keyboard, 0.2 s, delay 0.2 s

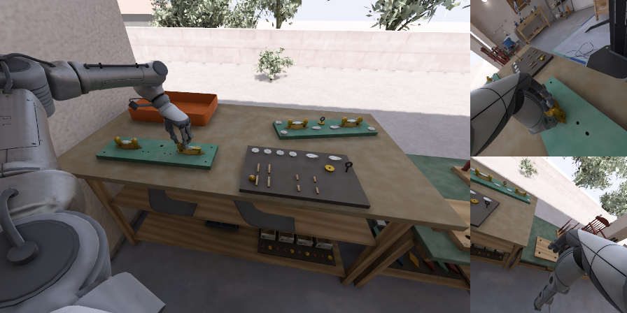R 613 227 82, 0 100 0, 49 0 87, 104, tips 9 -10 133, 25 112 135, 7 113 135, -11 113 131. L -215 416 610, -1 100 0, -92 -1 39, 21, tips 15 -31 134, 27 -71 136, 7 -64 133, -11 -46 62. Base. Head 29 39. Camera 482, 0 63 78, 100 0 0

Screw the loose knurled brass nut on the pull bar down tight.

L> a1 q19 z4 thumb 0 -3 0 ring 0 2 3
